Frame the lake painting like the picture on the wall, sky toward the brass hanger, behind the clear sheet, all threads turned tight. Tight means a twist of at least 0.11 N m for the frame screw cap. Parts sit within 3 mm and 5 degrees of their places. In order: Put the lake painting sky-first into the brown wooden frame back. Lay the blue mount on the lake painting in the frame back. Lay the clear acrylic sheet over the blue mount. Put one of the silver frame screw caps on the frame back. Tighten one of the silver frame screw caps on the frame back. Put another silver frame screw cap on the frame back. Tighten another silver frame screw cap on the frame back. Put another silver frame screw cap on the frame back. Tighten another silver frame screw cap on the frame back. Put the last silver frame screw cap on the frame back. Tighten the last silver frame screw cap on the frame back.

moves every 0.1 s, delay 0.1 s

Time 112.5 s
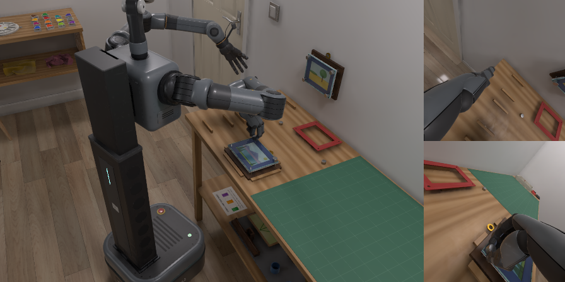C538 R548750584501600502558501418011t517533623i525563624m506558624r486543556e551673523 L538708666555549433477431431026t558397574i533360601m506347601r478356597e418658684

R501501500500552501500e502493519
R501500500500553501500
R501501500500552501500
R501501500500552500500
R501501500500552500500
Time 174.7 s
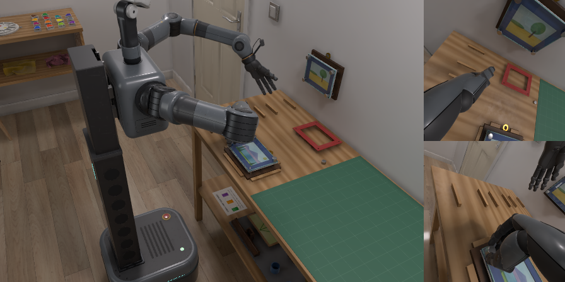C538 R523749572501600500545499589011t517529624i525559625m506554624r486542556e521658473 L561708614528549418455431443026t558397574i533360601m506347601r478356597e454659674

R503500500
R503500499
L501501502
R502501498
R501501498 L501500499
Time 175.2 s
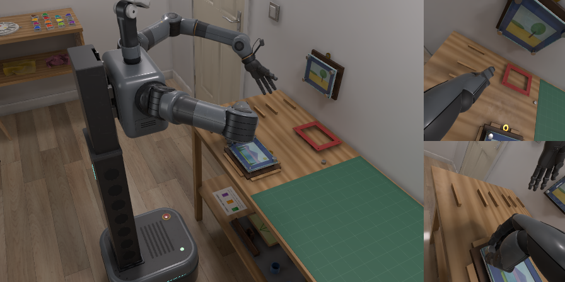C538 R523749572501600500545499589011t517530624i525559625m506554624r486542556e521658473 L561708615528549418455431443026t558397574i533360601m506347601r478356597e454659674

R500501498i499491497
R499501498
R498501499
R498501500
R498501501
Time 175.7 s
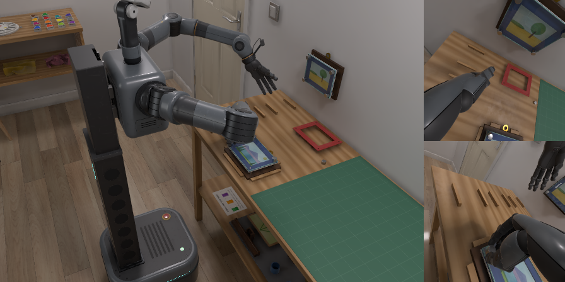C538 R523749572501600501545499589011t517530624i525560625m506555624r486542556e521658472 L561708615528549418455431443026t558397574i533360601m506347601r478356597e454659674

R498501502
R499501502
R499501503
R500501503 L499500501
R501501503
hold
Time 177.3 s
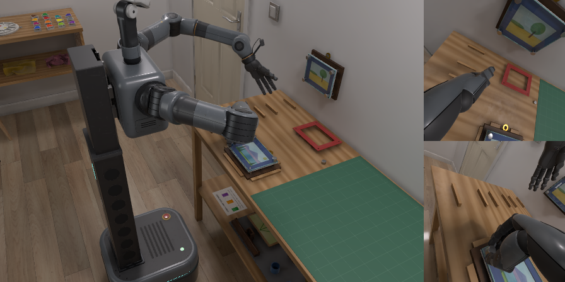C538 R523750572501600500545499589011t517529624i525558624m506554624r486542556e521659473 L561708615528549418455431443026t558397574i533360601m506347601r478356597e454659674

hold
R500502500
R500498500
R500492500
R500487501
R500484501
R499488500
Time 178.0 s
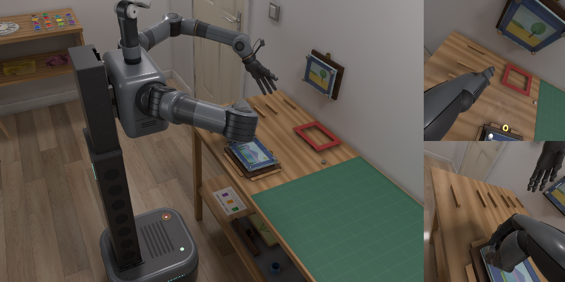C538 R523747572501600500545499589011t517530624i525559624m506555625r486542556e520657472 L561708615528549418455431443026t558397574i533360601m506347601r478356597e454659674

hold
hold
hold
hold
hold
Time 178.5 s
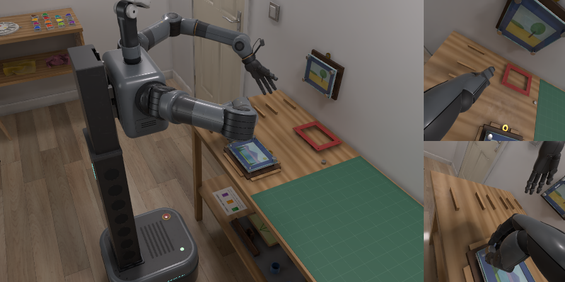C538 R523744572501600500545499589011t517530624i525560624m506555625r486542556e520656471 L561708615528549418455431443026t558397574i533360601m506347601r478356597e454659674

R498503500
R498507499
R499508499
R500508500
R500506500
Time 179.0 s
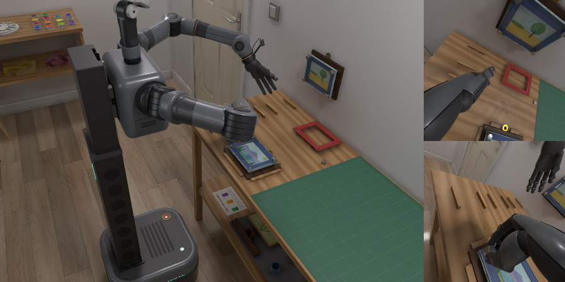C538 R523746572501600500545499589011t517530624i525560624m506555625r486542556e520657472 L561708615528549418455431443026t558397574i533360601m506347601r478356597e454659674

R500505500
R500504500
R500504500
hold
hold
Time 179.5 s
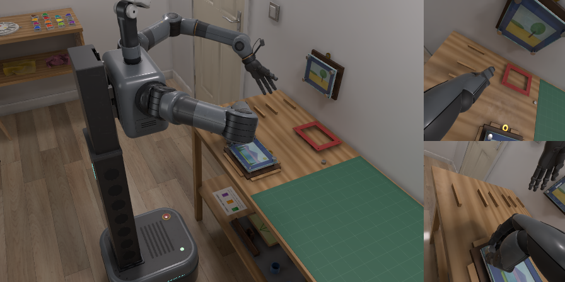C538 R523749572501600500545499589011t517530624i525560624m506555624r486542556e521659472 L561708615528549418455431443026t558397574i533360601m506347601r478356597e454659674

R500501500500509500500
R500502500500521500500
R500502500500535500500e510518514
R500501500500546500500
R500501500500551499500
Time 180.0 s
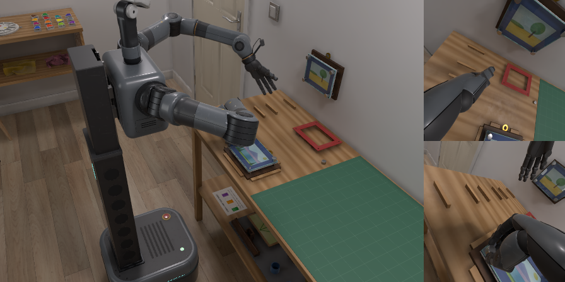C538 R523749572501600500569499572011t517530624i525560624m506554624r486542556e523663475 L561708614528549418455431443026t558397574i533360601m506347601r478356597e454659674

R500501500500552499500
R499501500500552500500 L500500502
R499502501500552500500e511528549
R499502501499552500500e511510553
R499501501499552500500e510494551
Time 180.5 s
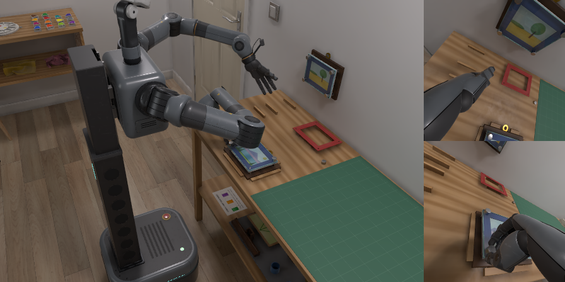C538 R522750572501600502599500485011t517530624i525560624m506555624r486542556e530679495 L561708615528549418455431443026t558397574i533360601m506347601r478356597e454659674

R499501501499552500500e507486547
R499501501499552500500e504484540 L500501500
R499501501500552500500e502482531
R499501500500552500500e501479523
R500501500500553500500e500480517
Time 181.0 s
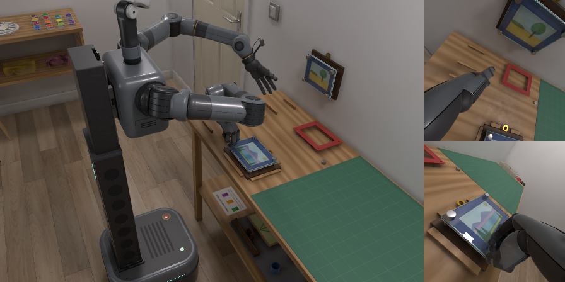C538 R522750572501600501544500410011t517531623i525560624m506555624r486542556e533673517 L561708615528549418455431443026t558397574i533360601m506347601r478356597e454659674

R500501501500553501500e500493504
R500501501501552501500
R500501500501552500500
R500501500501552500500 L501500499
R500501500501552501500
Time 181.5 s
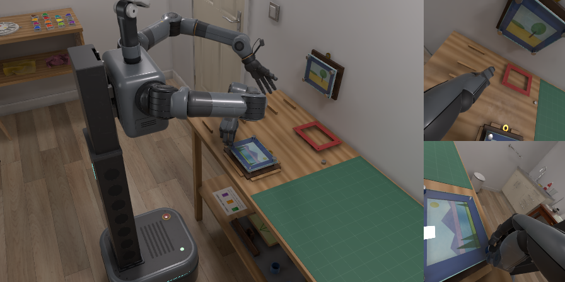C538 R522750572502600501451501413011t517531623i525560624m506555624r486542556e534671517 L561708615528549418455431443026t558397574i533360601m506347601r478356597e454658674

R500501500501552501500
R500501500500553500500
R500501500500553500500
R500501500501552500500
R500501500501552500500
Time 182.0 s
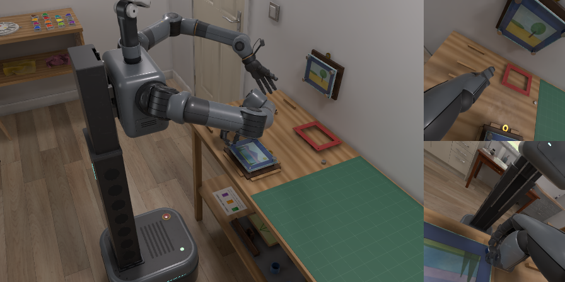C538 R522750572502600500400502491010t517531623i525560624m506555624r486542556e532675499 L561708615528549418455431443026t558397574i533360601m506347601r478356597e454658674

R500501500501552501500
R500501500501552500500
R500501499501552500500
R500501500501552500500 L499499501
R500501500501548500500
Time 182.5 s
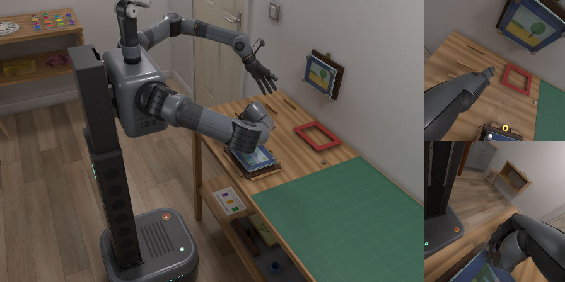C538 R522750572502600500435502576010t517530623i525560624m506555624r486542556e523672477 L561708615528549418455431443026t558397574i533360601m506347601r478356597e454658674

R500501500502531500500
R500501500501512500500
hold
hold
R499501499t501513497i499493498
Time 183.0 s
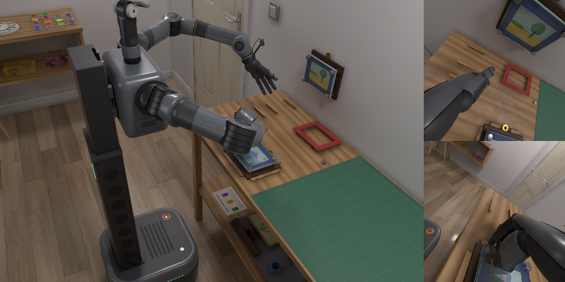C538 R523750572502600500477500597010t517530623i525560624m506554624r486542556e520667470 L561708615528549418455431443026t558397574i533360601m506347601r478356597e454658674

R498501498500499500500t500505499i500497499m500498499
R498501498500492500500t500499500i500501500m500501500 L500500499
R499501499500483501500t500499500m500501500 L500500499
R500501499500468501500t500498500i500502500m500501500
R500501499500455500500t500498500i500502500m500502500
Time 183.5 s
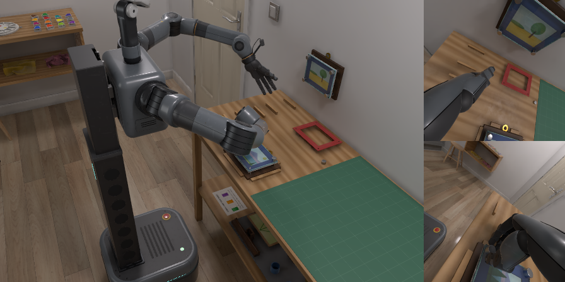C538 R522750572501600500459500591014t517529624i525562625m506556624r486542556e520668471 L561708615528549418455431443026t558397574i533360601m506347601r478356597e454658674

R500501500500449500500t500495500i500505500m500507500r500500501
R500500500499448500500t500496500i501507500m500513500r500499505
R500499500499449500500t500499500i500505500m500514500r500497506
R500499501500449499500i500502500m500507500r500498507
R500500501500448499500i500499500m500501500r500499505
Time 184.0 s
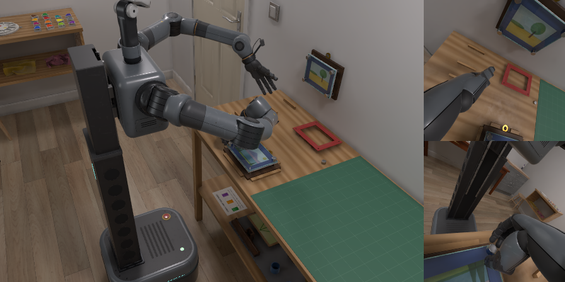C538 R522750572501600501402501521028t517525624i526569625m506570624r487540561e528676488 L561708615528549418455431443026t558397574i533360601m506347601r478356597e454658674

R500500501499448499500m500498500r500500504e511495545
R500499501499448499500m500498500
R500499500499448499500
R500500500499448499500
R500500500499448499500
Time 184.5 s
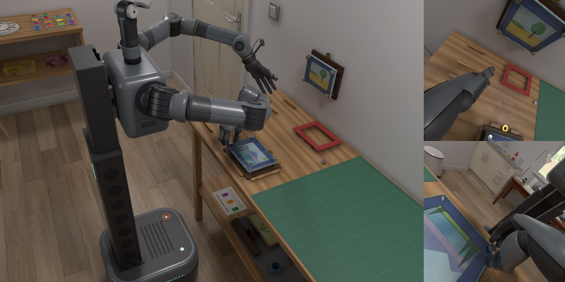C538 R522750572501600501428501430026t517526624i525568625m506568624r487540566e533675510 L561708615528549418455431443026t558397574i533360601m506347601r478356597e454659674

R500499500500449499500
R500500500500448499500e500476523
R500500500499448499500e500470520
R500499500499449499500
R499500500500449500500
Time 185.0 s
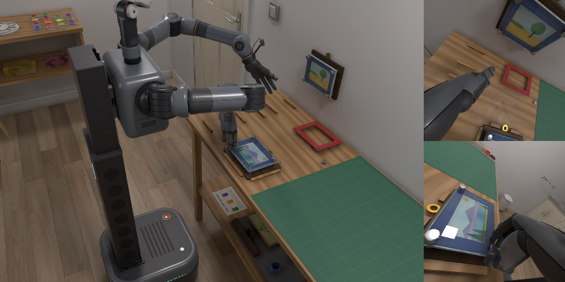C538 R522750572501600501517501402026t517526624i525568625m506568624r487540566e533665523 L561708615528549418455431443026t558397574i533360601m506347601r478356597e454658674

R500500500500449500500
R500499499500449500500
R499499500500448500500e498473490
R499500500500448500500
R500500500499449500500
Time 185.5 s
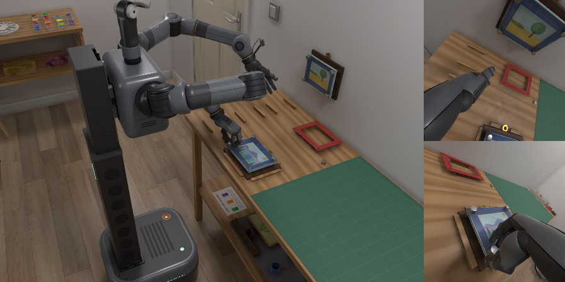C538 R522750573501600501591500459026t517526624i525568625m506568624r487540566e533652521 L561708615528549418455431443026t558397574i533360601m506347601r478356597e454659674

R500499499499449499500
R500499499500449500500
R500500499500449500500
R500500499500449500500
R500500499500449501500e487488458
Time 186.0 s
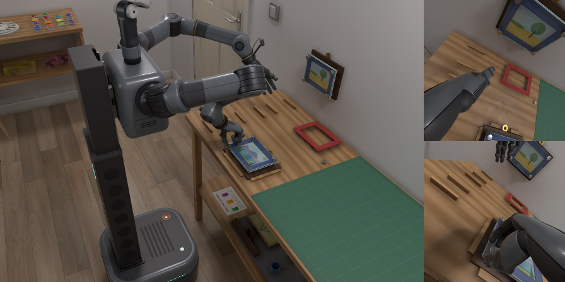C538 R522750572501600500585499552026t517526624i525568625m506568624r487540566e530640506 L561708615528549418455431443026t558397574i533360601m506347601r478356597e454659674

R501499499500452500500e488497460
R502499499501470500500e493500476
hold
hold
R501500501500501500500
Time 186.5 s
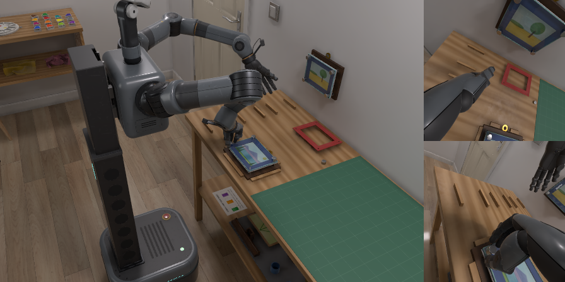C538 R522750572501600501544499590026t517526624i525568625m506568624r487540566e525636492 L561708614528549418455431443026t558397574i533360601m506347601r478356597e454658674

Rt500503500i500497500m500498500
R501500500t500505500i500495500m500496500e500503498
Rt500505500m500495500e500505497
R500500501500501500500t500501500i500495500m500495500
R500500501500502500500t500500499i500495500m500495500
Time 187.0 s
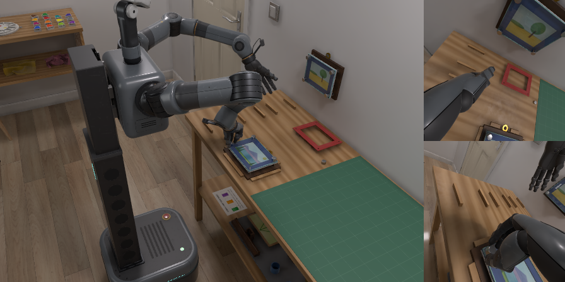C538 R522750572502600501545498589019t517528624i525563625m506564624r487540566e525637491 L561708614528549418455431443026t558397574i533360601m506347601r478356597e454659674

R500501501500503500500i500495500m500495500
R500500500500505500500i500495500m500495500
R500500500500508500500t500501500i500498500m500495500
R500500500500513500500t500501500i500500499m500495500
R500500500500522500500i500500499m500495500
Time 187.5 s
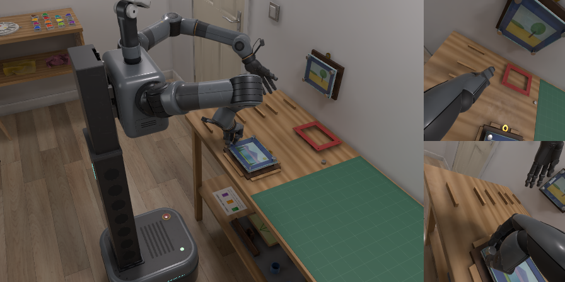C538 R522750572501600501554498584015t517526624i525559625m506557625r487540566e526639490 L561708615528549418455431443026t558397574i533360601m506347601r478356597e454658674

R499501500500530500500t501505499i500496499m500499499
R499501500500540500500t501512498i499493499m500497498r500501498
R499500501500549500500t502517496i499491498m500494496r500500497e515523535
R499500501500553500500i499491497m500493496
R499500502500554500500t503517495i499490497m500491496r500500497
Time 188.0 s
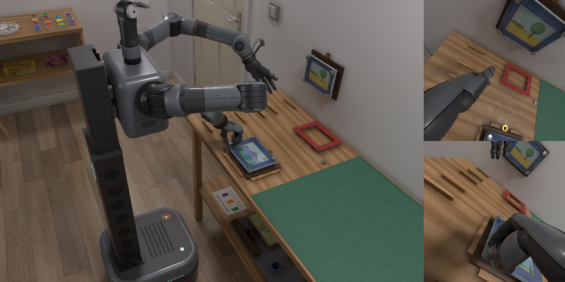C538 R522750572501600501596499528012t516529624i524558625m506556625r487540564e531649498 L561708614528549418455431443026t558397574i533360601m506347601r478356597e454659674

R499500502500554500500r500500497
R499500502500553499500
R499500503500553499500r500500497 L499500501
R499500503500553500500e500513526
R499501503501553501500e498495528
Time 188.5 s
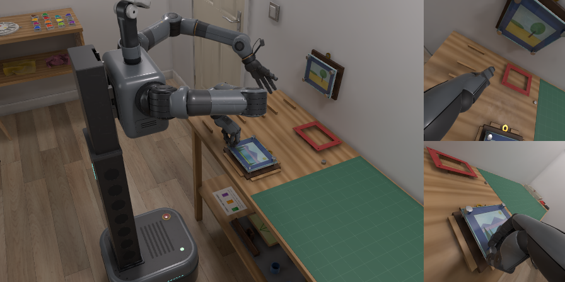C538 R522750572501600501576499435011t515530623i524558625m506557625r487540560e534664515 L561708615528549418455431443026t558397574i533360601m506347601r478356597e454659674

R500500504501553500500t504515496i499489496r500501498 L500500501
R500500504501554500500e499506508
R501501503501554500500e500505500
R502500503501554500500i499487495m500490495r500501499
R502500503501554500500
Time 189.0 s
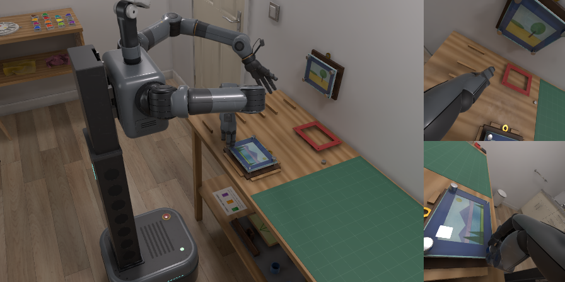C538 R522750572501600500487500401011t516531623i525559626m506557625r487541558e533666522 L561708615528549418455431443026t558397574i533360601m506347601r478356597e454659674

R502501503501554500500
R501500502501554500500
R501500501501554500500 L500500499
R502500501501554500500
R502500501501554500500
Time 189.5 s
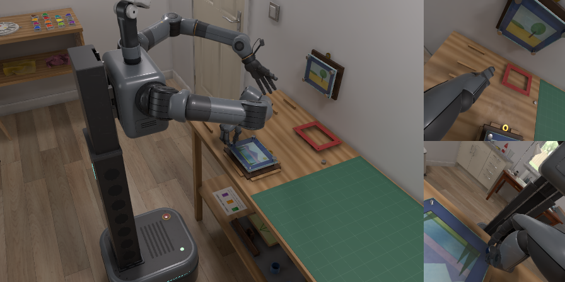C538 R522750572501600500409501458011t517530623i525558625m506555624r487542557e533673509 L561708615528549418455431443026t558397574i533360601m506347601r478356597e454659674

R502500500501554499500
R501500500501554499500
R501500499501554500500
R501500499501554500500
R501501499501554500500
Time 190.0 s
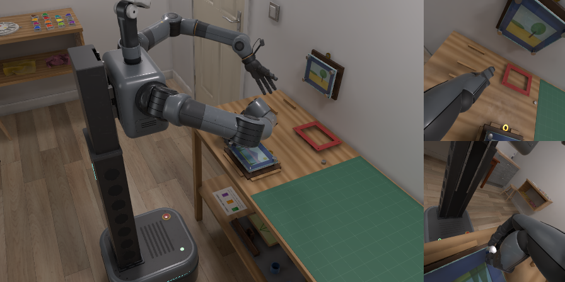C538 R522750572501600500415501553011t517529624i524558625m506555624r487542557e528673486 L561708615528549418455431443026t558397574i533360601m506347601r478356597e454659674

R501501499501553500500
R500500499501550500500
R500500499501532500500
R500500500501512500500
Rt502514497i499490497m500494498r500501499
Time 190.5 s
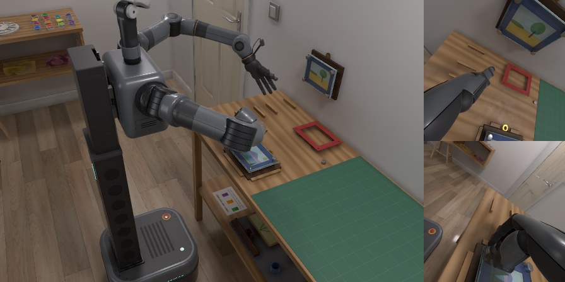C538 R522750572501600500476500597011t517529624i524558625m506555624r487542557e520665471 L561708614528549418455431443026t558397574i533360601m506347601r478356597e454659674

Rt501511497i499492497m500496498
Rt501512497 L500500501
hold
hold
R501500500
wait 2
R501500498t501507499i500495499m500498499
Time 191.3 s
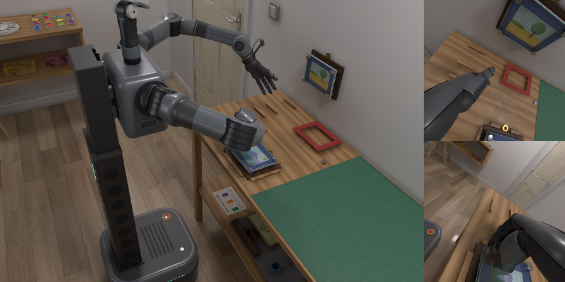C538 R522750572501600500477500597012t517528624i524558625m506555624r486543556e520665471 L561708615528549418455431443026t558397574i533360601m506347601r478356597e454659674

R501499497500499499500t500501500i500499500m500499500
R501499498500492500500t500499500i500501500m500501500 L500500499
R501500499500483500500t500497500m500501499
R501500499500468500500t500497500i500501499m500501499
R500500499500455500500t500496500i500501499m500502500
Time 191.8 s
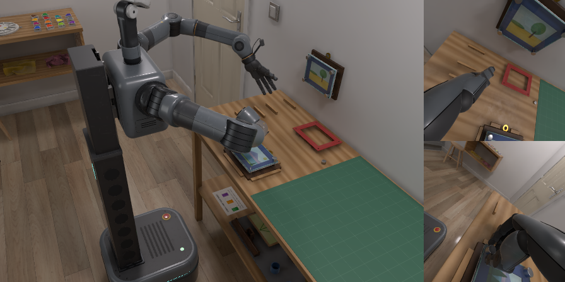C538 R523750571502600500459500591016t517527624i525562626m506557624r486543556e520667471 L561708615528549418455431443026t558397574i533360601m506347601r478356597e454659674

R500500500500449500500t500494500i501508499m500511500r500499503
R500500500499448500500t500497500i501508499m500513500r500499505
R500499500499448500500t500501500r500499505e518505543
R499500501499448500500i500501500m500503500r500499505
R500500501499448500500t500503500i500498500m500499500r500499505
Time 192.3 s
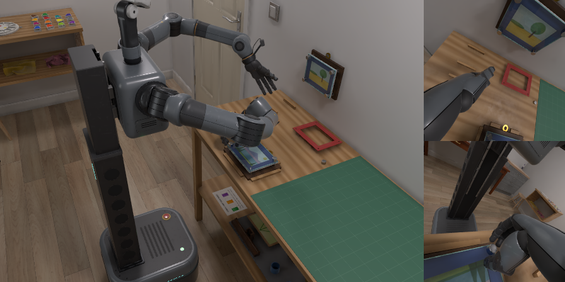C538 R523750571501600501402501520031t517523624i526570625m506570624r487542561e529674488 L561708614528549418455431443026t558397574i533360601m506347601r478356597e454659674

R500500501499448499500m500498500r500499505 L500500501
R500499501500448499500
R499500501499448499500
R499500500499448499500
R500500500500448499500
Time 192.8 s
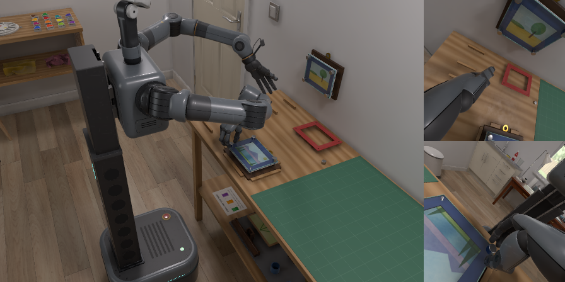C538 R522750572501600501428501431027t517525624i525568625m506568624r487541566e533673510 L561708615528549418455431443026t558397574i533360601m506347601r478356597e454659674

R500500500500448499500e500485525
R500500500500448499500
R499500500499449499500
R499500500499449499500
R499500500500448500500 L500499499
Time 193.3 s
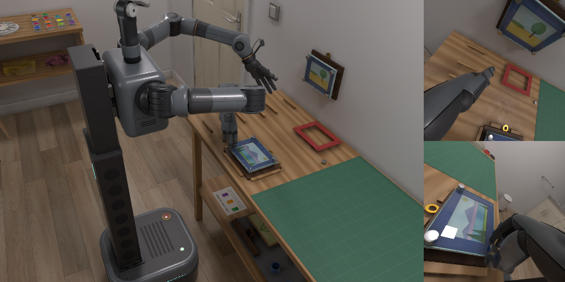C538 R522750572501600501517501401027t517525624i525568625m506568624r487541566e534666522 L561708615528549418455431443026t558397574i533360601m506347601r478356597e454658674

R500500500500449500500
R500499500500449500500
R499499500500449500500
R499499499500449500500
R500500499500449499500e496472479
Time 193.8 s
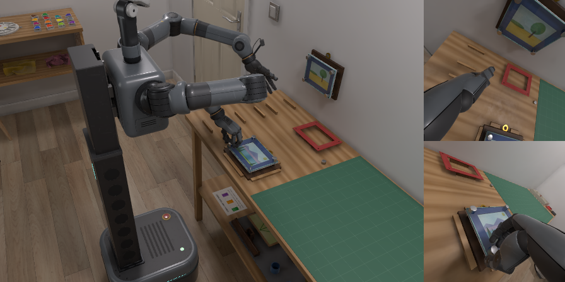C538 R522750572501600501591500459027t517525624i525568625m506568624r487541566e533654520 L561708615528549418455431443026t558397574i533360601m506347601r478356597e454658674

R500500499500449499500
R500499499499449500500
R500499499499449500500
R500500499500449500500
R500500499500449501500e486489457
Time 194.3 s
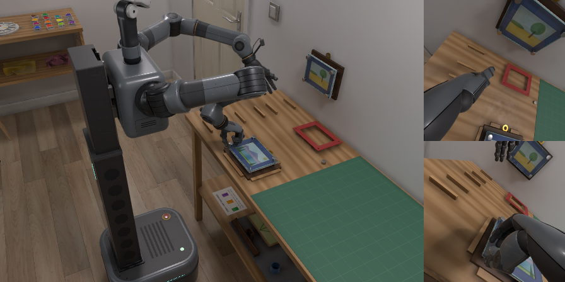C538 R522750572501600500585499552027t517525624i525568625m506568624r487541566e530640505 L561708615528549418455431443026t558397574i533360601m506347601r478356597e454658674

R501499500500452501500e487497460
R502499500501470500500
hold
hold
hold
